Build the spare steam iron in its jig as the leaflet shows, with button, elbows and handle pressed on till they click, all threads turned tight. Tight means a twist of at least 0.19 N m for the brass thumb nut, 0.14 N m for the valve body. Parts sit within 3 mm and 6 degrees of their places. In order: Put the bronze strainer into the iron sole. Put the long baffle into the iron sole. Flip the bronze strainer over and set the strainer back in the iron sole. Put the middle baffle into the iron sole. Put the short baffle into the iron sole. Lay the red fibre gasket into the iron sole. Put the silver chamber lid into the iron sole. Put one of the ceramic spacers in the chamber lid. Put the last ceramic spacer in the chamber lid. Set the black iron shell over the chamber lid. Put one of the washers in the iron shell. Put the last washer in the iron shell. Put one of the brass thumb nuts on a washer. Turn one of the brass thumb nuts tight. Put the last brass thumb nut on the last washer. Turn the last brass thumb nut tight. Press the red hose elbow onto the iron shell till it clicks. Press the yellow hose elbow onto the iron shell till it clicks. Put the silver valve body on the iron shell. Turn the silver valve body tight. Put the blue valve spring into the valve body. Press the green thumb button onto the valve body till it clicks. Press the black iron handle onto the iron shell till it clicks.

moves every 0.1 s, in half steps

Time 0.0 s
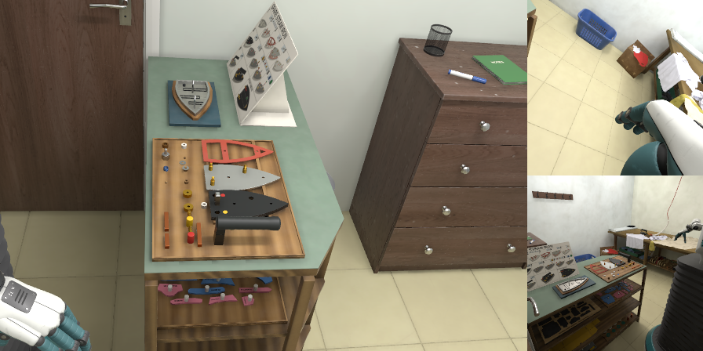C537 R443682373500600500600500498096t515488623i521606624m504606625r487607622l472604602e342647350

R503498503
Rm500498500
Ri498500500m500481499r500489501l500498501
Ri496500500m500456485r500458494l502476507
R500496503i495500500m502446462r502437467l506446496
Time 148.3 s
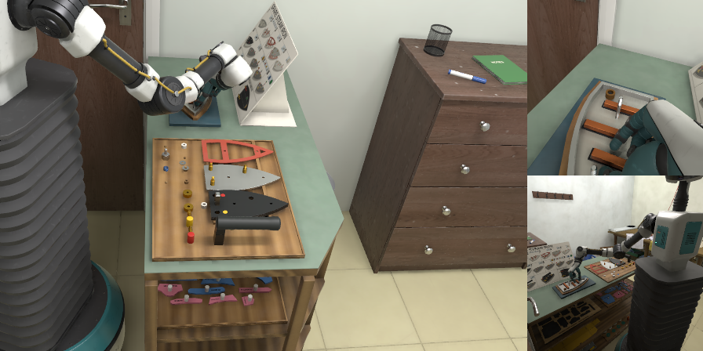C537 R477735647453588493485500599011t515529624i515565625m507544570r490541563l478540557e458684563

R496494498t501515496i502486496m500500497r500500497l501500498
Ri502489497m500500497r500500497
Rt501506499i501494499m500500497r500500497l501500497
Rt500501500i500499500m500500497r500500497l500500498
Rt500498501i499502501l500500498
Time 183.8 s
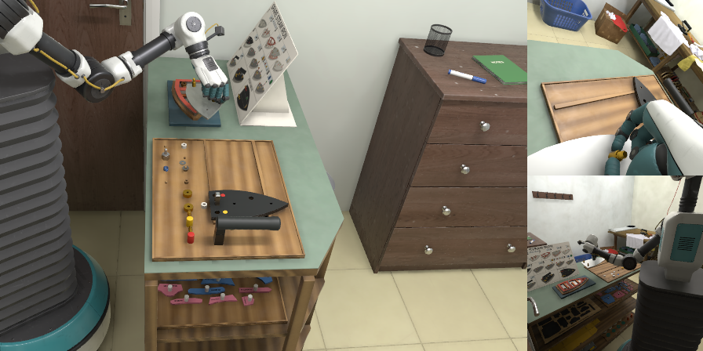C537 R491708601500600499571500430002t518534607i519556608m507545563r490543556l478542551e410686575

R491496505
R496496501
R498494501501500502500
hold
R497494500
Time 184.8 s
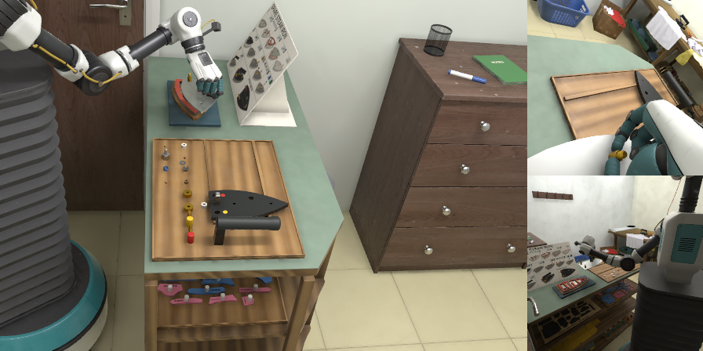C537 R485708610499600500570500429002t518534607i519556608m507545563r490543556l478542551e406685584

B508557512
B508562512
B508561512
B508557512
B507549510
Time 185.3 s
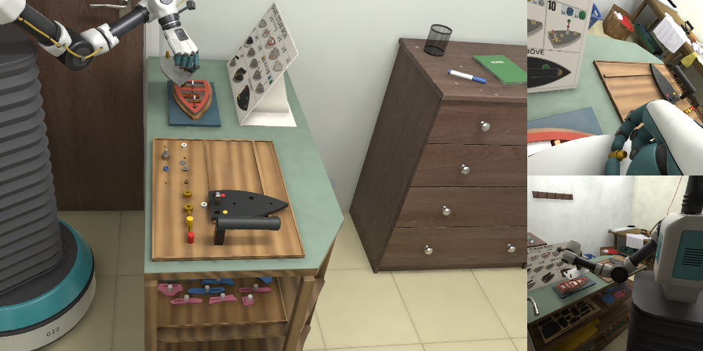C537 R465707644500600499573500432002t518534607i519556608m507545563r490543556l478542551e388685612

B505538508
B503523505
hold
hold
hold
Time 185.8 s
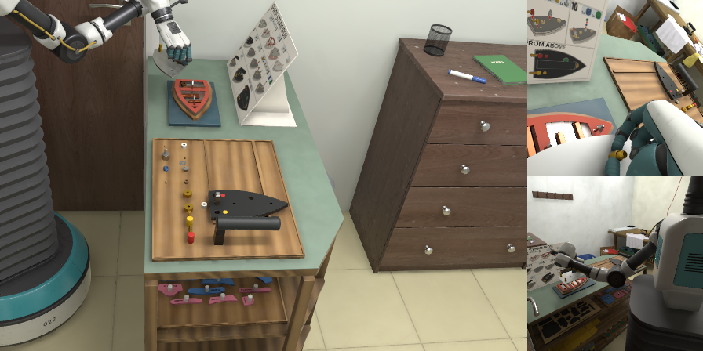C537 R460707652500600499574500433002t518534607i519556608m507545563r490543556l478542551e382685621

hold
hold
hold
hold
hold
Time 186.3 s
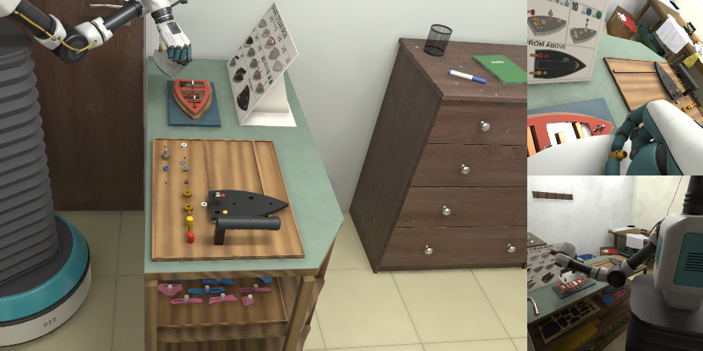C537 R460708652499600499574500433002t518534607i519556608m507545563r490543556l478542551e382685622

hold
R521500497503500503500
R546504498507500505500
R572508499509500508500
R581514496509500508500
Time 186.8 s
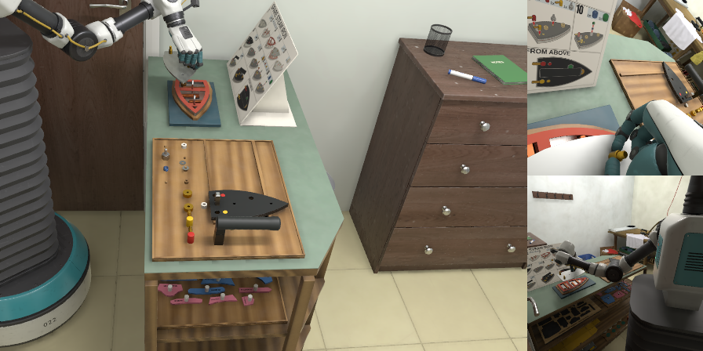C537 R470710652495600503574506433002t518534607i519556608m507545563r490543556l478542551e389681621

R568530497508500506500
R544550496507500505500
R518560500
R503552500
R496534501
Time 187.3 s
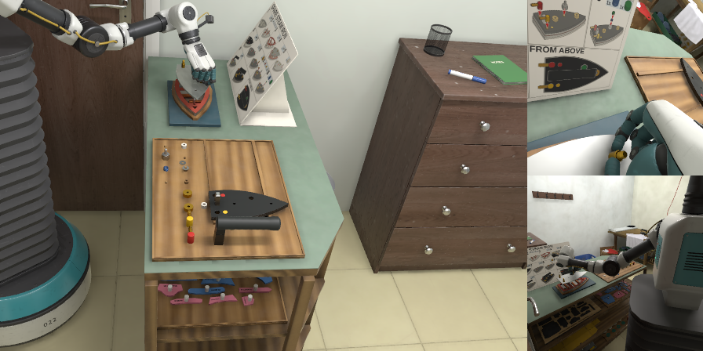C537 R479723651492600506574510433002t518534607i519556608m507545563r490543556l478542551e397677619

R496514501
hold
R497496500
hold
hold
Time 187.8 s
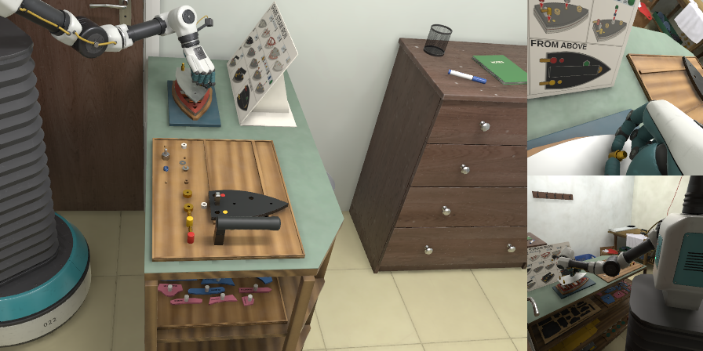C537 R479724651493600506574510433002t518534607i519556608m507545563r490543556l478542551e397677619

R496494501502498499500
R496498501
R496502501503498500500
R496504501
R497504500
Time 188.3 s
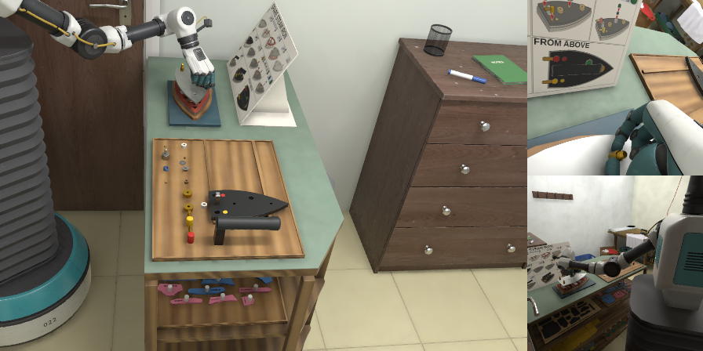C537 R479725652493599508575510434002t518534607i519556608m507545563r490543556l478542551e396678618

R497504500
R497504500
R497504500
hold
hold
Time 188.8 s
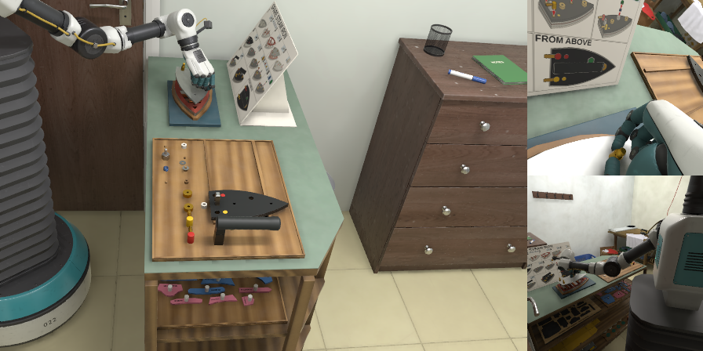C537 R479727652493599508575511434002t519534606i519556608m507545563r490543556l478542551e396678618

R496500498
hold
R497494500
hold
R497498500
